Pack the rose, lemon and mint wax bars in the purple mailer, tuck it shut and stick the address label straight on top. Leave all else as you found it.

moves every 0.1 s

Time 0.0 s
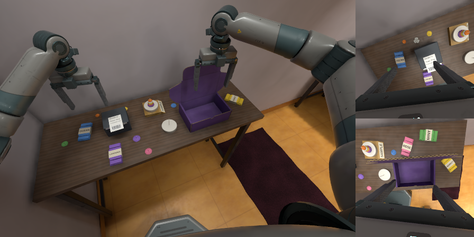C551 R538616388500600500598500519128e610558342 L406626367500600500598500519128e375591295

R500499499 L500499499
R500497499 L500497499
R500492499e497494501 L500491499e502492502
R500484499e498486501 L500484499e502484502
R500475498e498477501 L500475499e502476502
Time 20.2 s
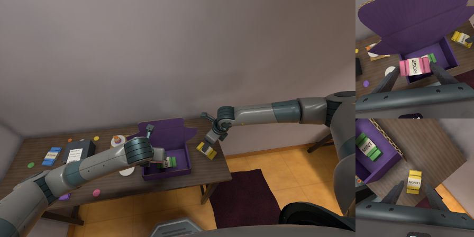C551 R542685354490599509566500575074e624585327 L476669329497592538600504499104e397629280

L545533516507479497500e556528500
L533524514506485497500e541518501
L518513509504492498500e522509499
Le508503500
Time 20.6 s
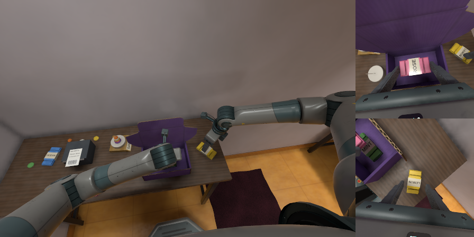C551 R542685354490599509566500575074e624585327 L486677334492590543599501516104e413637280

hold
hold
hold
R500511498 L499509499500499500500
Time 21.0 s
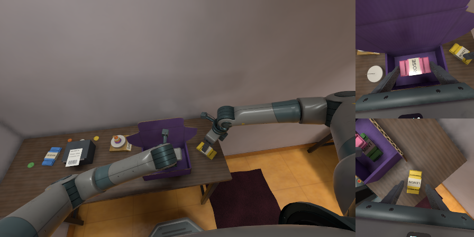C551 R542685354490599509566500575074e624585327 L487677334492590543599500516104e414637280

R499523498 L499520500
R499533497 L499530499
R499533498 L499532500
R499527498 L500530499e498505491
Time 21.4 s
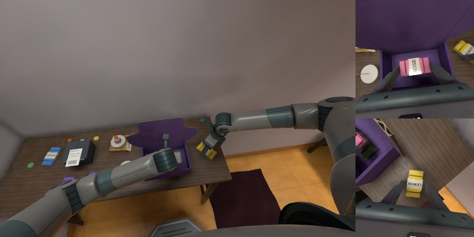C551 R542696354490599509566500575074e622590326 L487687334492590543598501517104e414639277

R499519499 L500526499e498503493
R500510499 L499520498e498502495
R500504499501500500477 L499514499
L499507499
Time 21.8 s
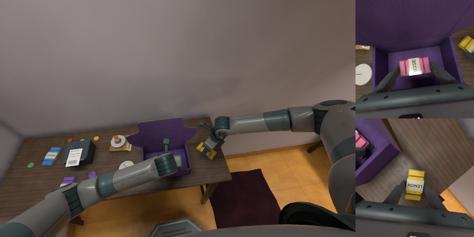C551 R542700354490599509566500575054e621593326 L487695334492590543598501517104e413641275

hold
hold
R499497499 L499500498500500500511
R499486499500501500496
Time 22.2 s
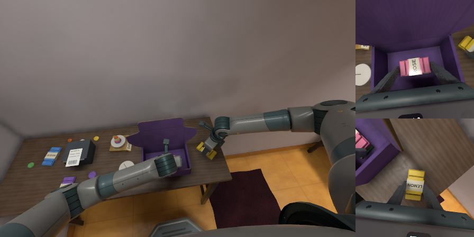C551 R542700354490599509566500575054e621593326 L487695334492590543598500517116e413641274

R497472496500503500500 L499498498
R489456485499509500500 L499485499499502500500
R480448473499514500500 L497469499498507500500
R468448462499518499500 L487451498496519500500e468474521
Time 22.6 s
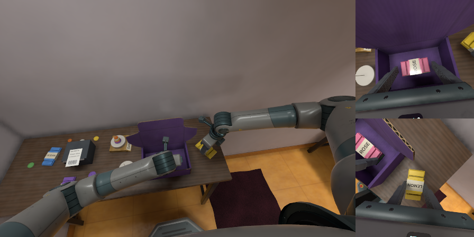C551 R538686348491599510574500567054e622589326 L486689334494590542599500513115e412640275

R458454458500520499500 L474440496494532500479e445458526
R446465460500520499500 L462434495493542500500
R437475468500521500500 L455433495494546499460
R430488480499521500500 L451435497496547498463
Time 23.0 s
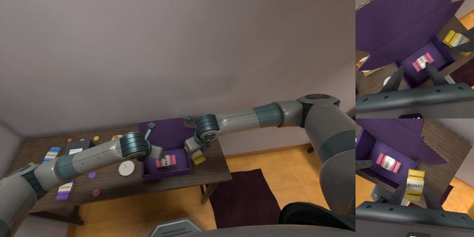C551 R520674335494599512588500547054e610593333 L474667333513593534594500465061e390623282

R427498489500521500500 L449438501498547497460
R429506496500519500500 L449444507500545496472
R434510500501518501500 L449450513501543495500e438428482
R447510501501514501500 L451459521503540493500e452439480
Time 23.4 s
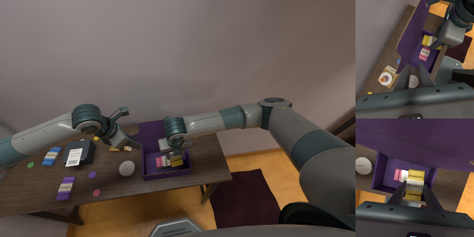C551 R496676334497599513597499525054e585602338 L457649335532592521562496422029e365598278

R461508501501511501500 L454468529505537492500
R475505500501507501500 L458476533506534492500
R487502500 L466483530506529493500
L475488523506522495500
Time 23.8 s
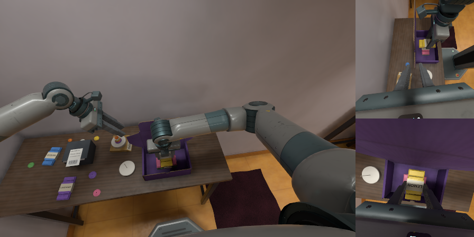C551 R488678334498599514599500517054e573606338 L442641346547588511527498404029e356586273

L487494512504513497500
hold
hold
hold
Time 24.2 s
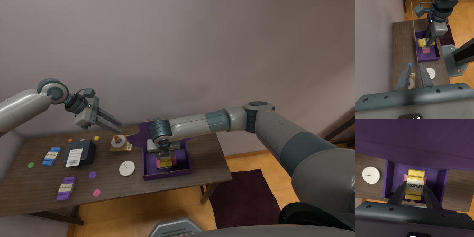C551 R487678334498599514599500517054e573607338 L439640348550586510519500402029e356585273

hold
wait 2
R502499500 L503500500
hold
R503499500
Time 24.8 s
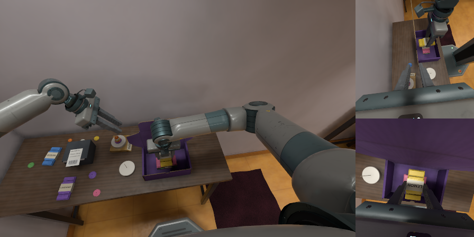C551 R488678334498599514599500517054e573606338 L440641348549586510519500402029e356585273

R502499499 L502499499
hold
hold
R501501499
R501511499
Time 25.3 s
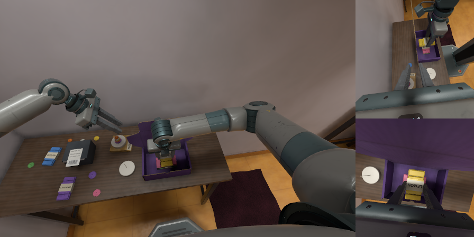C551 R488678334498599514599500517054e573606338 L440641348549586510519500402029e356585273

R500522499
R500529498
R500529499
R501524499
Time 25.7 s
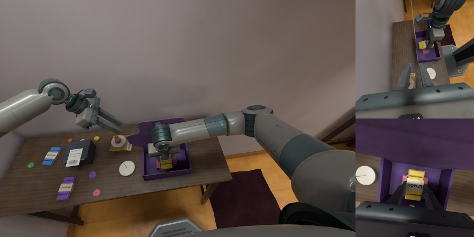C551 R487687334498599513598500517054e573610335 L440641348549586510519500402029e356585273

R502518499
R502509500
R501503500500500500511
hold
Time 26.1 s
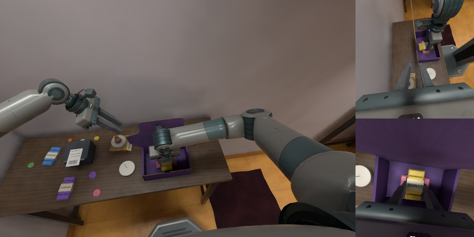C551 R488692334498599514599500517058e573612334 L440641348549586510519500402029e356585273

hold
R501499499
R501498499
R502488499
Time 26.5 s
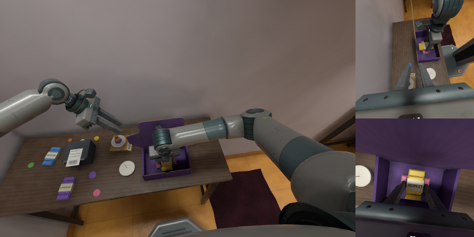C551 R488692334498599513598500517065e572612334 L440641348549586510519500402029e356585273

R504477499500500500494
R513463501
R526455503500500500468
R539446506
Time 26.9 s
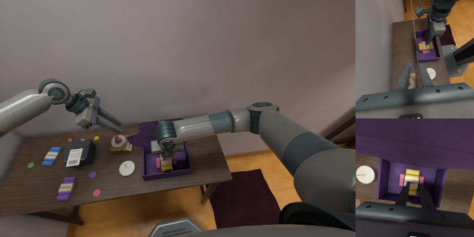C551 R493679335498599514598500517030e577607337 L440641348549586510519500402029e356585273

R546443508e546468508 L502499499
R543450507
R533463504
R519479502
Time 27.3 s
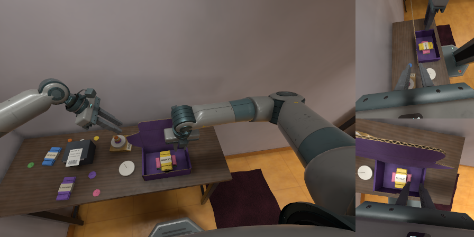C551 R506663337497599514598500517030e591597339 L440641348549586510519500402029e355585273

R509491501
hold
R501499499
hold
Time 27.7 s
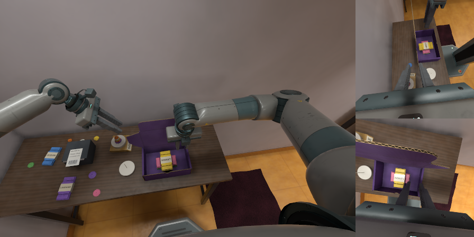C551 R507662338498599513598500517030e593595339 L440641348549586510519500402029e356585273

B499500500
B493504499
B482510499
B469517498
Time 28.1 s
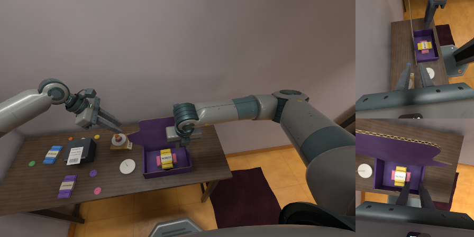C551 R507662336498599513598500517030e592595339 L440641347549587509519499402029e355585272

B458523498
B450527497
B446529496
B446529496
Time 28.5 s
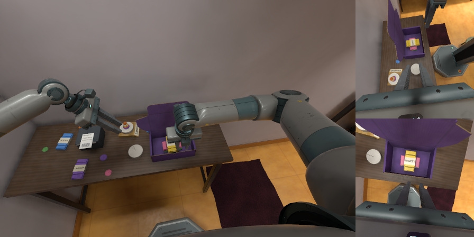C551 R507662338498599514598500517030e594595344 L440640348549586510519500402029e357585277

B450528497
R501501503 B457524498
B466519498
B478512498
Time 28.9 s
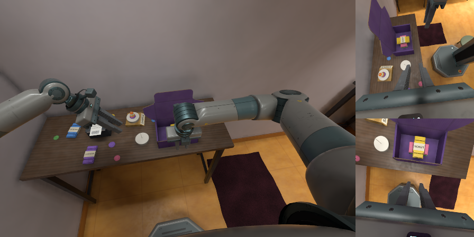C551 R507662339498599514598499517030e594595343 L440641349550586510519500402029e357585276

B491505499
hold
hold
hold
